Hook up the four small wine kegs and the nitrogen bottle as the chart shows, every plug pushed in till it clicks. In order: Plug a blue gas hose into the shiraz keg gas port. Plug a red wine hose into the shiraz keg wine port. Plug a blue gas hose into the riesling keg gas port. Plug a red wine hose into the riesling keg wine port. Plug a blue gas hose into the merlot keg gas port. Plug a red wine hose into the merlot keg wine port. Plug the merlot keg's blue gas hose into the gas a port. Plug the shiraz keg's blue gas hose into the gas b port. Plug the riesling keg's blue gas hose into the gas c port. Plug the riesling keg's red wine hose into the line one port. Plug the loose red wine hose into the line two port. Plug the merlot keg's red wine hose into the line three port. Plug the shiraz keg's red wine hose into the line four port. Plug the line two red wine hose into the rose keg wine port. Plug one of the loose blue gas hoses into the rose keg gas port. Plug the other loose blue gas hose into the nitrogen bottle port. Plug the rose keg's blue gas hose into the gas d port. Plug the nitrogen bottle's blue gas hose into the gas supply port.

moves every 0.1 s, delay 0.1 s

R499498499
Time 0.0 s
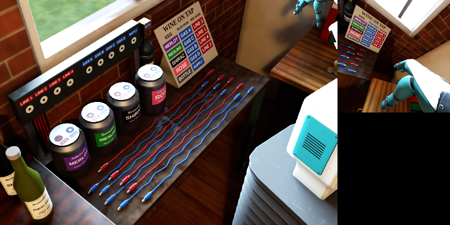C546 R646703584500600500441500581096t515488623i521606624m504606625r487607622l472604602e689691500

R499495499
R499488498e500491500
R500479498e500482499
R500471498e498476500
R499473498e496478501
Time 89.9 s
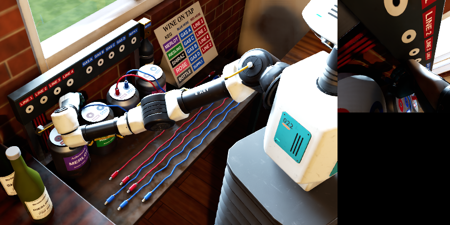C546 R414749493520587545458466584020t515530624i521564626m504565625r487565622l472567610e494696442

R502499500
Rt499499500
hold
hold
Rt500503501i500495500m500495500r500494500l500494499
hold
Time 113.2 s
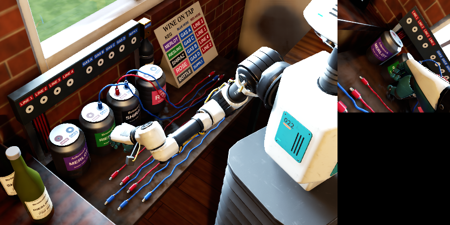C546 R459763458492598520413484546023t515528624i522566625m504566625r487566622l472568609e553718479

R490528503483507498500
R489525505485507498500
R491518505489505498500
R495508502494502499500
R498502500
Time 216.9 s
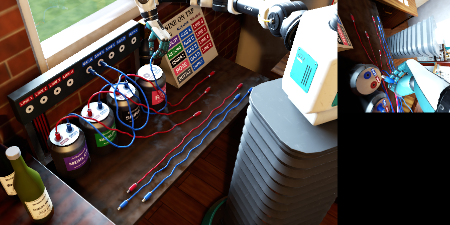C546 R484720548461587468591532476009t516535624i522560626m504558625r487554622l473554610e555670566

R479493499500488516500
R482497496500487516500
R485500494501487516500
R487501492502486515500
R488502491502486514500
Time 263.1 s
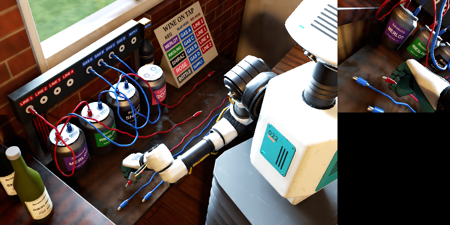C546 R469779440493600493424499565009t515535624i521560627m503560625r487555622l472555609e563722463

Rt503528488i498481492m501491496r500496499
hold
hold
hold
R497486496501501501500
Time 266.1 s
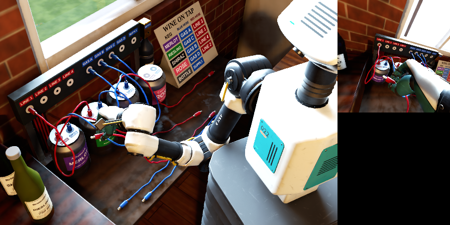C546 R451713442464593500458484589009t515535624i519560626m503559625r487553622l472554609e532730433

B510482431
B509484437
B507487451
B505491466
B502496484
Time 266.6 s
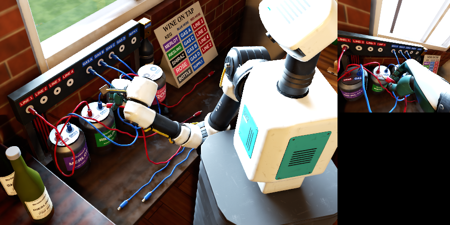C546 R456714470464593507476484596009t515535624i519560626m503559625r487553622l472554609e535730445

hold
hold
hold
hold
hold
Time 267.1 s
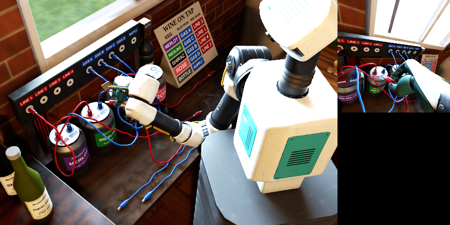C546 R457713471464593507477484596009t515535624i519560626m503559625r487553622l472554609e535730445

hold
hold
hold
hold
R487496500497501502500
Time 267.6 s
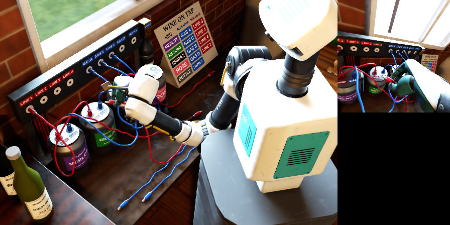C546 R457713471464593507477484596009t515535624i519560626m503559625r487553622l472554609e535730445

R473495502493502505500
R459495505488504507500
R453497506484505507500
R453497506482506506500
R458498505482506505500
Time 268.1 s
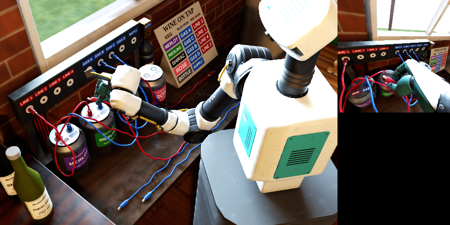C546 R435712473455588488486506599009t515535624i519560626m503559625r487553622l472554609e521724457

R464498504482506503500
R468499504481506502500
R472498504481506501500
R476498504481507500500
R480496502482507499500
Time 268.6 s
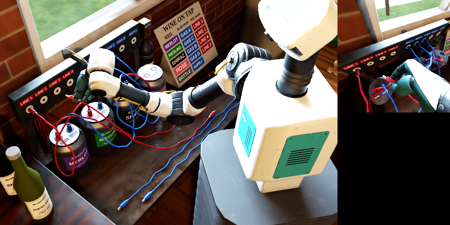C546 R421712475451581468495534594009t515535624i519560626m503559625r487553622l472554609e510715467

R483496501482507499500
R485496500482507498500
R487497500482507498500
R488498500482507497500
R489500500482508497500
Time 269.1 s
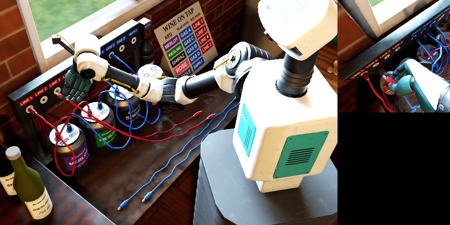C546 R412712475448569449509564576009t515535624i519560626m503559625r487553622l472554609e504706473

R490503499482508497500
R490507499482508498500
R491513500482508498500
R490517502483509498500
R490520503483509498500
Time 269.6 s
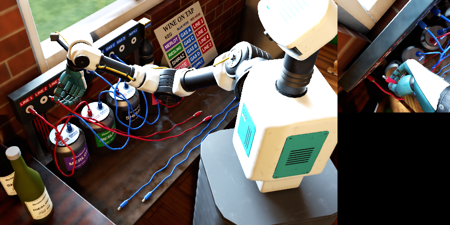C546 R407717474443555439521582554009t515535624i519560626m503559625r487553622l472554609e503702479

R490521505483509498500
R492517505486507499500
R494511504490505500500
R497504502495503500500
hold
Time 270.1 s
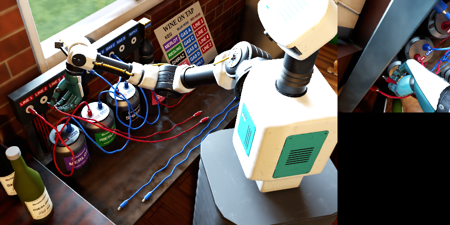C546 R402724477437542434527591532009t515535624i519560626m503559625r487553622l472554609e503700481

hold
hold
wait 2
R503498500
hold
R503498500
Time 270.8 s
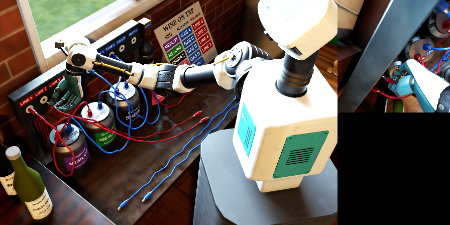C546 R403724477437543435528590532009t515535624i519560626m503559625r487553622l472554609e504700481

hold
hold
hold
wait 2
R498497500502500503500
R495496502503500506500
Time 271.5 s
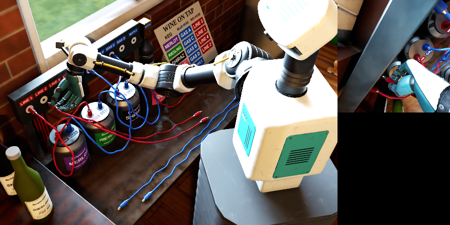C546 R403724477437542435527591533009t515535624i519560626m503559625r487553622l472554609e504701481

R494497503503501505500
R495498504
R495498504
R495498504
R496497503
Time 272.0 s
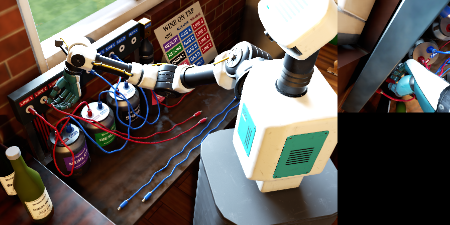C546 R399724480435541437523591535009t515535624i519560626m503559625r487553622l472554609e502700480

R497498502
R498498502
hold
hold
R498498502499501499500t504533485i501478491m501490496l501499500
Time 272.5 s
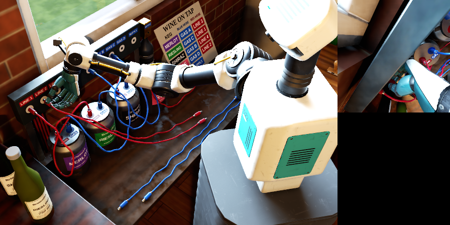C546 R398724480435541436523591535010t515535624i519560626m503559625r487553622l472554609e501699480

R496497503498501498500t505537481i501476490m501489495
R494497504498501498500t505538480i500475489m501488495
R494497503498501498500t505538480r502493497
R496497503i500474489
R497497503
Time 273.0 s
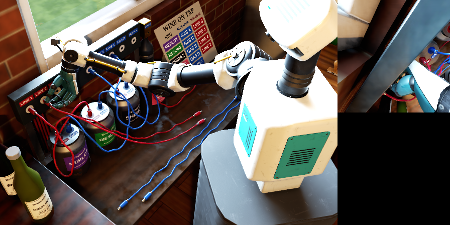C546 R397724481436541435527591532009t514536624i520560627m503560626r487554622l473553609e498696478

hold
hold
R495497504500502500500
R494497505499502499500
R492497506499502499500
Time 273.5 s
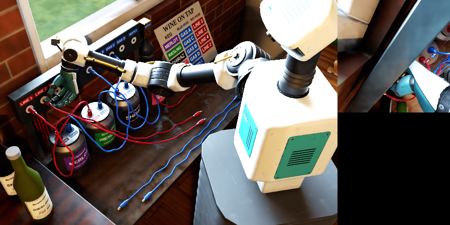C546 R397724481436541435528591531009t514536624i521559627m503559626r487554622l473553609e497695478

R492496506499502499500
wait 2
R495497503
Rt507539480i498476489m502487494l500499500
R498497501500501501500t505530486i498480491m501491495r500497498l499502501
R502498498500500501500t503511496i499494497m501499498r500505499l499507501
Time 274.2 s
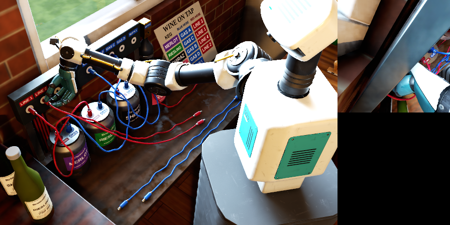C546 R396724482436542435530591529009t514536624i521559627m503560626r487554622l473553609e495694478

R504497498t501495500i501504499m501505499r501508499l500513500
R507496499500500500500t501492501i501506499m501505500r501509499l500509500
R512493503t501492500i501505499m500505500r500509500l501507499
R517489508m500502500r500505500l500504500
R524486513t500499500i500501500
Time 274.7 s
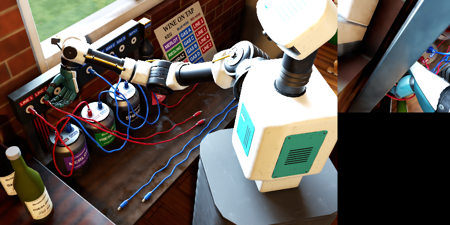C546 R399722483436541435530591529023t515528624i521565625m504566625r488566621l473566609e500696483

R528485514
R523485509505496504500i500499500r500499500
R514485503510492508500t500501500
R508486496512489511500
R506487493513489511500
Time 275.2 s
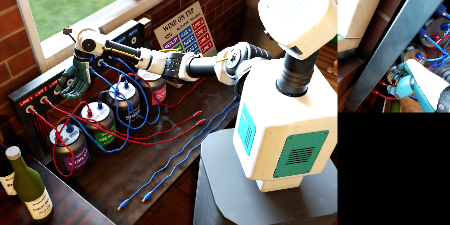C546 R409716488437542435521590538023t515528624i521565625m504566625r488566621l472568609e512696494

R506488491513489512500
R506488489513489512500
R506489488512490512500
R505490486512490512500
R505492484512490512500
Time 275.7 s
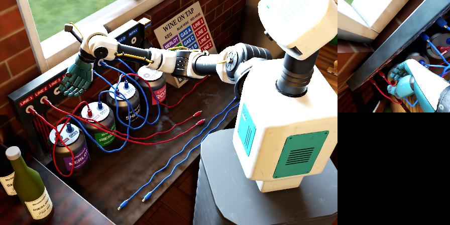C546 R412711482441545433492579560022t515528624i521565625m504566625r488566621l472568609e520697498

R505493482513489513500
R506495481512489513500
R507496480512490513500
R508497480511490513500
R508498479511490513500
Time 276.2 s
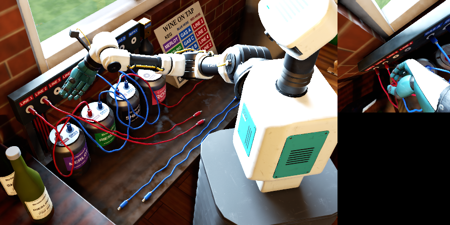C546 R414709474443547432467562571022t515528624i521565625m504566625r488566621l472568609e527701499

R510499479511489512500
R511499479511489512500
R513499479511488512500
R514500479511488513500
R515500480511488513500
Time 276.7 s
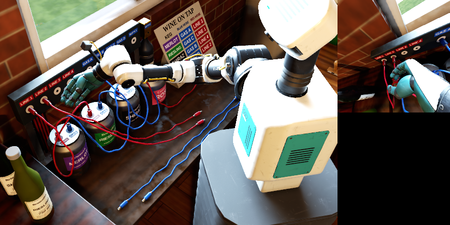C546 R420709463446548431439535571022t515528624i521565625m504566625r488566621l472568609e536704499

R517501480510487512500
R517500482510487511500
R517500483510487511500
R514500487508488509500
R511500490505490506500
